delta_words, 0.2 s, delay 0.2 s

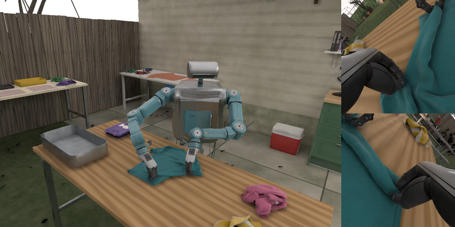R -93 755 1036, 0 100 0, 65 0 -76, 1, tips 16 41 123, 21 57 125, 4 58 124. L 123 757 1099, 0 100 0, 23 0 97, 0, tips 16 -42 122, 20 -58 124, 4 -56 124. Base. Camera 1576, 1 34 94, 100 -2 0

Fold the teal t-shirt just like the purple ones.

R right 5 up 14 near 5 cw 1 close 1t501506498i500494498m500498499 L right 6 up 18 away 1 ccw 1t500496498i500503499m500502499 B500500500
